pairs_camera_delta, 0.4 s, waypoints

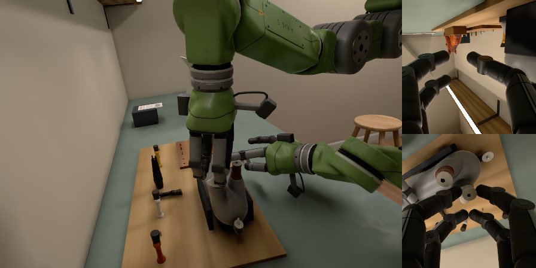R 21 64 407, 4 89 45, -27 45 -85, 16, tips 18 -16 147, 18 16 147, -18 7 146, -18 -9 146. L 111 45 589, -61 -2 80, -77 26 -58, 21, tips 18 4 145, 18 -33 147, -18 -33 146, -18 107 125. Base. Camera 359, -12 -92 -38

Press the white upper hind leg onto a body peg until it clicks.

R: position x=-1 y=+1 z=+0 grip=+22 thumb thumb_x=+0 thumb_y=-11 thumb_z=+0 index index_x=+0 index_y=+11 index_z=+0 middle middle_x=+0 middle_y=+19 middle_z=+0 ring ring_x=+0 ring_y=-17 ring_z=+0 | L: position x=+4 y=+11 z=+4 rotation rx=+2.3 ry=+0.9 rz=-3.5 grip=+1 thumb thumb_x=+0 thumb_y=+0 thumb_z=+0 index index_x=+0 index_y=+0 index_z=+0 middle middle_x=+0 middle_y=+0 middle_z=+0 ring ring_x=+0 ring_y=-1 ring_z=+1 | base forward=+0 left=+0 turn_left=+0.0
